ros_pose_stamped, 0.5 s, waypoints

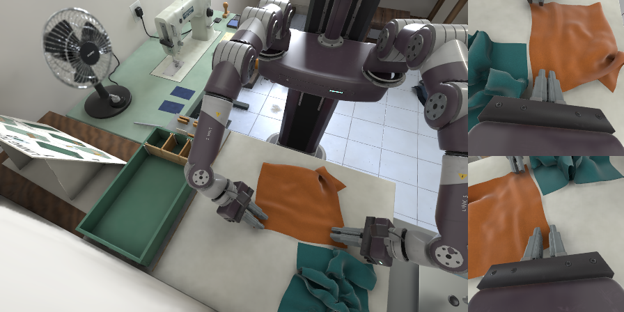R 617 -19 27, 2 74 -67, 100 -4 -1, 18. L 574 181 26, -3 -72 -69, -100 4 1, 7. Base. Camera 814 15 657, -49 -25 -84, -39 92 -4
right_pose: {position: {x: 0.6169, y: -0.0189, z: 0.0275}, orientation: {x: -0.660, y: -0.632, z: -0.290, w: 0.285}}
right_gripper: {position: 0.0177}
left_pose: {position: {x: 0.5736, y: 0.1813, z: 0.0262}, orientation: {x: 0.639, y: -0.662, z: 0.268, w: 0.286}}
left_gripper: {position: 0.0067}
base: {forward: 0.0000, left: 0.0000, turn_left: 0.000}

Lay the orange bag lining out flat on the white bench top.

right_pose: {position: {x: 0.6086, y: -0.0219, z: 0.0463}, orientation: {x: -0.660, y: -0.632, z: -0.293, w: 0.283}}
right_gripper: {position: 0.0377}
left_pose: {position: {x: 0.5669, y: 0.1793, z: 0.0430}, orientation: {x: 0.629, y: -0.667, z: 0.271, w: 0.294}}
left_gripper: {position: 0.0377}
base: {forward: -0.0003, left: 0.0004, turn_left: 0.000}
